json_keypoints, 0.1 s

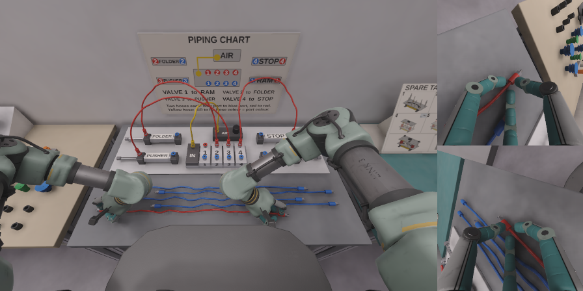R 336 -200 19, -8 -66 -75, 9 74 -67, 19, tips 0 -18 147, 15 8 147, -15 8 147. L 351 395 18, 2 67 -74, 2 74 67, 19, tips 0 18 147, 15 -8 146, -15 -8 147. Base. Head 0 50. Camera 103 1 671, 64 0 -77, 0 -100 0
{"right": {"points": [345.4, -120.5, 108.2, 334.5, -214.3, 31.6, 337.8, -185.7, 5.9], "thumb": [0.0, -17.6, 146.5], "index": [15.0, 8.1, 146.7], "middle": [-15.1, 8.4, 146.5]}, "left": {"points": [349.2, 314.8, 107.5, 351.5, 409.6, 31.4, 350.8, 380.9, 5.4], "thumb": [0.0, 17.8, 146.5], "index": [15.2, -8.0, 146.5], "middle": [-15.3, -7.8, 146.7]}, "base": [0.0, 0.0, 0.000], "head": [0.000, 0.874]}

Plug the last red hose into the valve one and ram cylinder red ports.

{"right": {"points": [344.6, -120.7, 105.1, 334.2, -211.0, 25.4, 336.7, -189.2, 5.8], "thumb": [0.0, -13.3, 146.5], "index": [10.7, 6.0, 146.8], "middle": [-11.7, 6.2, 146.7]}, "left": {"points": [349.1, 314.8, 104.1, 351.3, 406.1, 24.8, 350.8, 384.0, 5.0], "thumb": [0.0, 13.5, 146.5], "index": [11.2, -6.0, 146.5], "middle": [-11.1, -6.2, 147.0]}}
